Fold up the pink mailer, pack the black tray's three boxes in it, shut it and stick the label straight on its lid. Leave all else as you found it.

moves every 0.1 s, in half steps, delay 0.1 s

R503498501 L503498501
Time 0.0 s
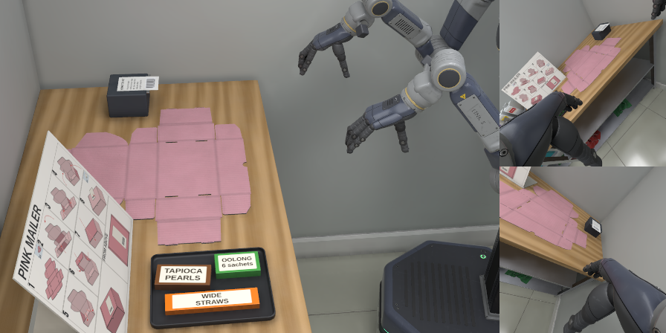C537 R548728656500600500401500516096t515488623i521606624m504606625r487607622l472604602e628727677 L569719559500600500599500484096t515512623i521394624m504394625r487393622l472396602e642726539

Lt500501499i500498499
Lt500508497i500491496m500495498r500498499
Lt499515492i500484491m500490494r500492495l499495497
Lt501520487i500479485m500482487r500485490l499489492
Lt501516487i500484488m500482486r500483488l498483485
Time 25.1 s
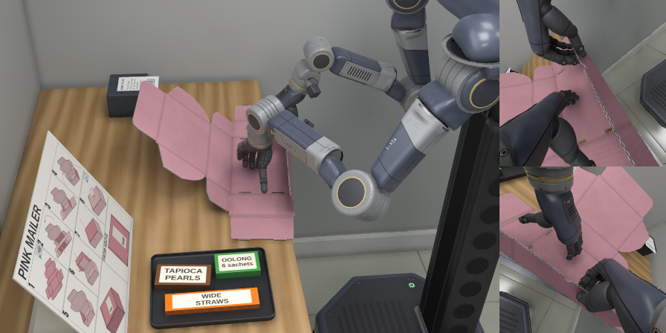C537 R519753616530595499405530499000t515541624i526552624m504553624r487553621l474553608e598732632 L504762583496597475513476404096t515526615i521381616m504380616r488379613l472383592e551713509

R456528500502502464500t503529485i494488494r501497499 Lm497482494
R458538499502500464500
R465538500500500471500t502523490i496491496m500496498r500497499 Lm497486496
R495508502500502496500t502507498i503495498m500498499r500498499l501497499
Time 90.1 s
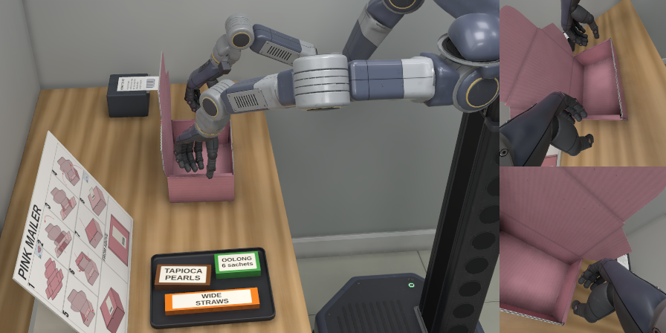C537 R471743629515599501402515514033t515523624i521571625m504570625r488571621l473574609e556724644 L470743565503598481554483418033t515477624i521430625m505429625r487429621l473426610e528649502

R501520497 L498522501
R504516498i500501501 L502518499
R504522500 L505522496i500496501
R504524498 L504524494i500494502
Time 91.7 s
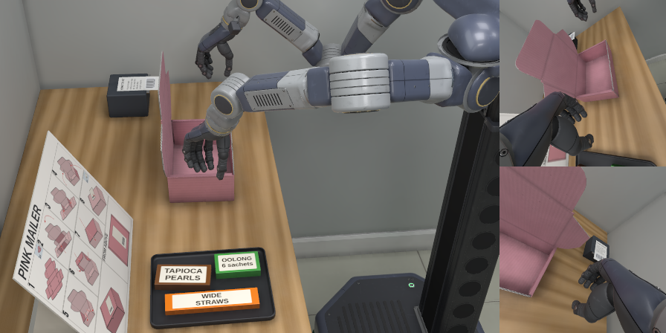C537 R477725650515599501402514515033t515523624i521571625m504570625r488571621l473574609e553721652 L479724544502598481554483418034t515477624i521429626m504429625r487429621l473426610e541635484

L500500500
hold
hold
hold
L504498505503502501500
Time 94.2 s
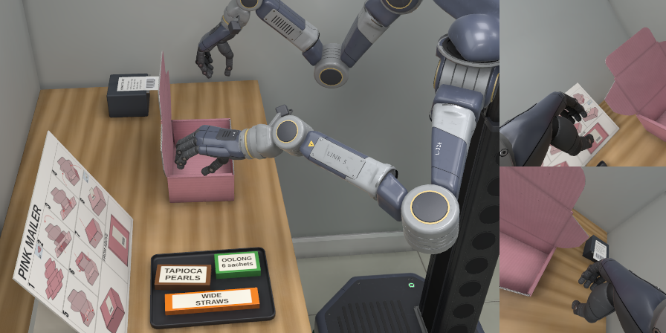C537 R477725650515599501402515515033t515523624i521571625m504570625r488571621l473574609e553721652 L476716530459590513588543481034t515477624i521429626m504429625r487429621l473426610e575690463

L571538482494504466500e536542512
L569532493495510469500e532538514
L567524503498514475500e528534514
L562514506499516478500e524528514
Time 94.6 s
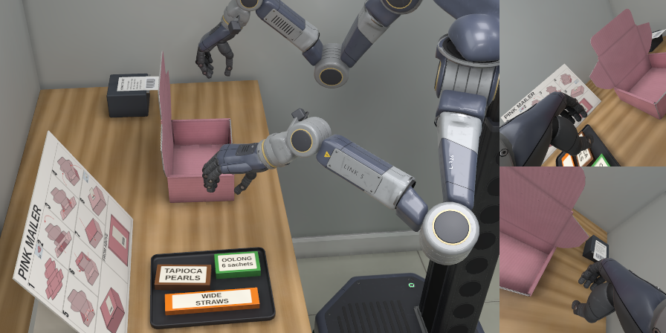C537 R477725650515599501402515515033t515523624i521571625m504570625r488571621l473574609e553721652 L492723529481597513594522472034t515477624i521429626m504429625r487429621l473426610e584700467

L552508508499516483500e518522512
L541504508499514487500e512514508
L529502507500510491500e507510506
L517500503500506496500e503506503
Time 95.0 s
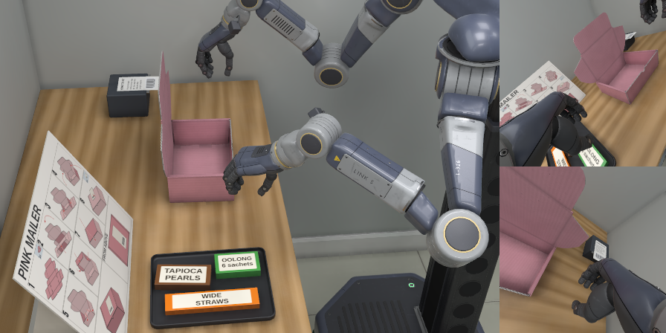C537 R477725650515599501402514515033t515523624i521571625m504570625r488571621l473574609e553721652 L500724530491598515592514464034t515477624i521429626m504429625r487429621l473426610e588704469

L507500501e501502502
L503500501
hold
hold
hold
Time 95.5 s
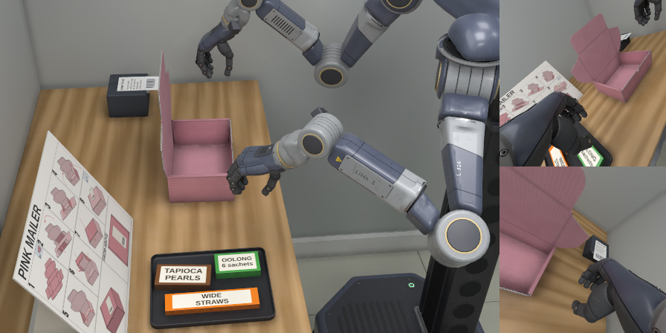C537 R477725650515599501402514515033t515523624i521571625m504570625r488571621l473574609e553721652 L500724530491599514592514463034t515477624i521429626m504429625r487429621l473426610e588704469

hold
B503500500
B512500501
B522500502
B526501503
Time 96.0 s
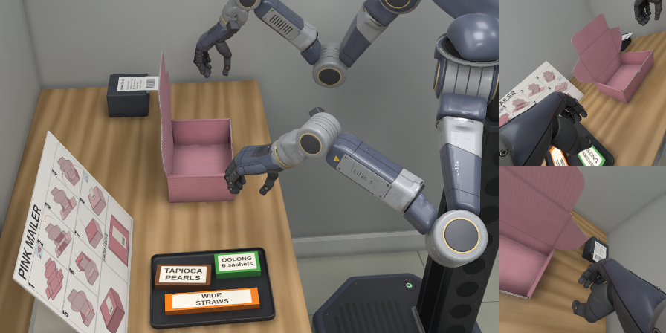C537 R471724649514599501402514515033t515523624i521571625m504570625r488571621l473574609e548721651 L495724529491599514592514464034t515477624i521429626m504429625r487429621l473426610e583704469

B520501502
hold
hold
L519490503501500502500
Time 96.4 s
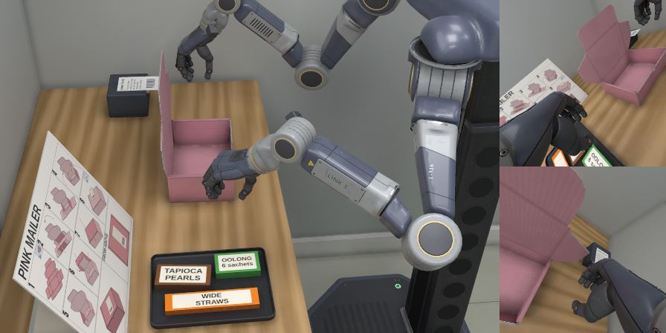C537 R466725648515599501402515514033t515523624i521571625m504570625r488571621l473574609e543721650 L490725528491599515592514464034t515477624i521429626m504429625r487429621l473426610e579704468

hold
hold
hold
hold
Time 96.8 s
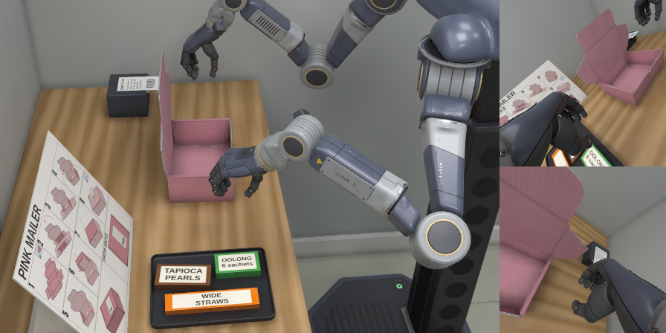C537 R467725648515599501402515514033t515523624i521571625m504570625r488571621l473574609e543721650 L490725528491599515592514464034t515477624i521429626m504429625r487429621l473426610e579704468

hold
hold
hold
L492500492496514502500t500505500i500495500m500495500r500494500l500495500
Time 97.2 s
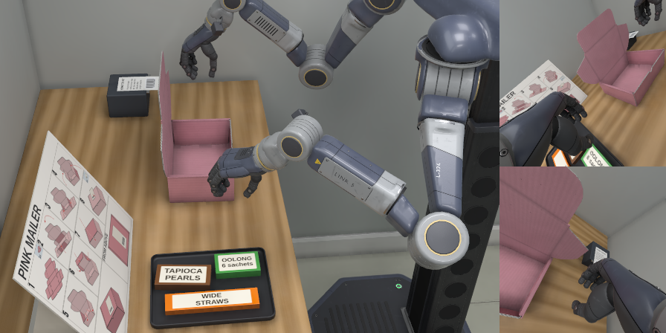C537 R467725648515599501402514514033t515523624i521571625m504570625r488571621l473574609e543721650 L491724528491599515592514462034t515478624i521429626m504429625r487429621l473426610e579704468

L483500486493530503500t500514500i500486500m500486500r500487500l500486500
L481500482493534503500t500516500i500485500m500485500r500486500
L481498482493534503500r500489500
L480498480493534503500l500497499
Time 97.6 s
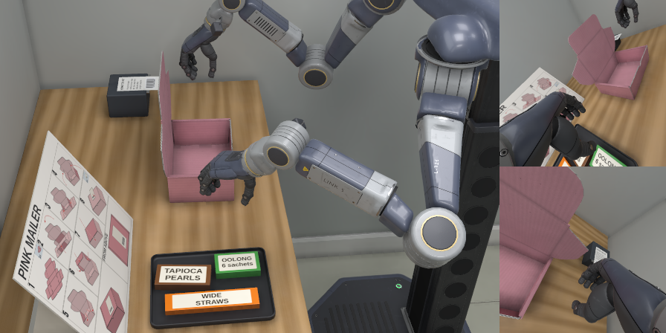C537 R467725648515599501402514514033t515523624i521571625m504570625r488571621l473574609e543721650 L486724524492599511578513439065t515493625i521413626m504413625r487413622l473412610e575699464

L480498478493532503500l500497499
L480498480493532505500
L478498479493534505500
L477500477493534503500e462474497
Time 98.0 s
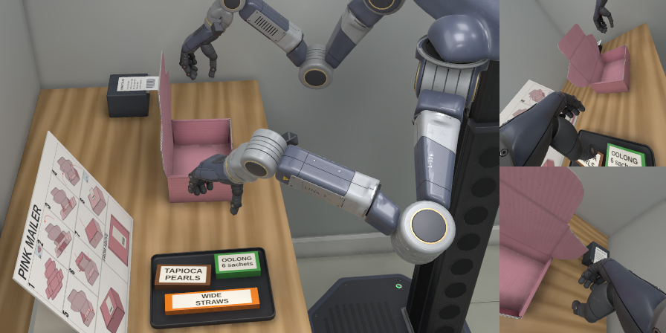C537 R467725648515599501402514514033t515523624i521571625m504570625r488571621l473574609e543721650 L481724519492599508560511420067t515494624i521413626m504413625r487412622l473410609e568694464

L478500479493534503500
L477504477493534503500
L476512476493534503500
L476524476493532505500
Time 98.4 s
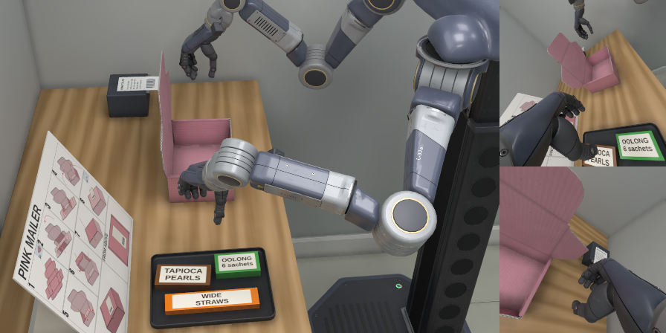C537 R467725648515599501402514514033t515523624i521571625m504570625r488571621l473574609e543721650 L475726513491599505536508407067t515494624i521413626m504413625r487412622l473410609e560690465

L473538475493532505500
L473552473491534504500
L471560474491534504500
L470564472491534504500e445490533
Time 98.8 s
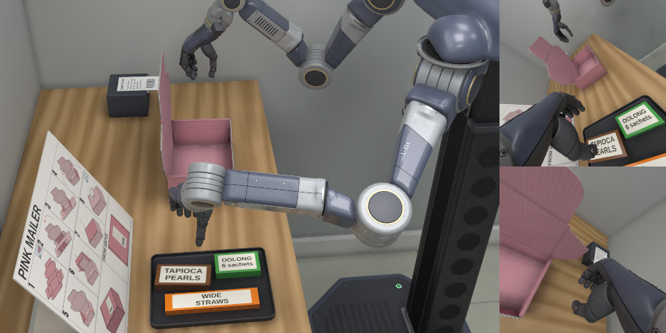C537 R467725648515599501402514514033t515523624i521571625m504570625r488571621l473574609e543721650 L469737508489599502514504401067t515494624i521413626m504413625r487412622l473410609e550690470

L473562473493530503500e444486536
L484538483495518504500
hold
hold
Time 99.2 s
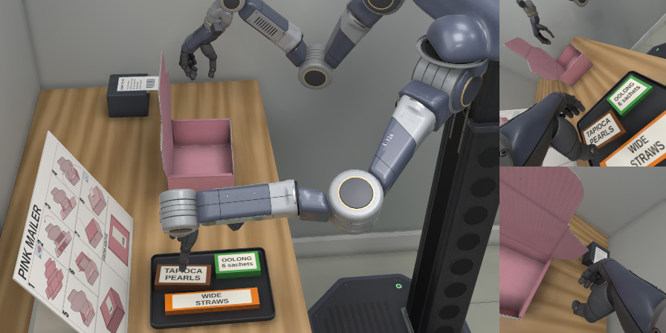C537 R467725648515599501402514514033t515523624i521571625m504570625r488571621l473574609e543721650 L465746504487599500499500400067t515494624i521413626m504413625r487412622l473410609e543688475

L504498500500500500500
hold
hold
hold
